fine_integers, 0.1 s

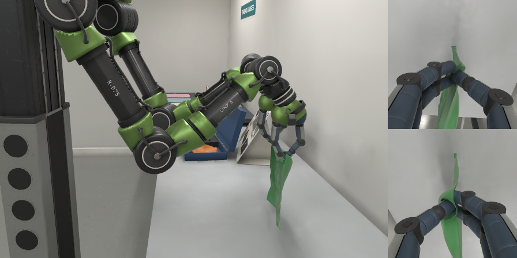R 599 -95 1060, 0 0 -100, -100 6 0, 0, tips 0 -4 145, 12 2 146, -12 3 148. L 599 99 1059, 0 0 -100, 100 5 0, 0, tips 0 7 145, 12 -4 147, -12 -5 147. Base. Camera 355 -984 1351, -1 97 -24, 100 1 1
59923,-9532,106013,-21525,22820,18,0,0,-403,14491,1151,200,14641,-1151,309,14760,59943,9913,105922,-21647,-22764,-18,0,0,704,14505,1151,-423,14676,-1152,-487,14683,0,0,0

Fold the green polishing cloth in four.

57626,-9508,103600,-21541,22820,26,29,0,1642,13322,1152,-1463,13732,-1151,-1649,13714,57626,9932,103547,-21638,-22756,1,0,0,-1395,13283,1151,1328,13745,-1152,1300,13739,3,12,0
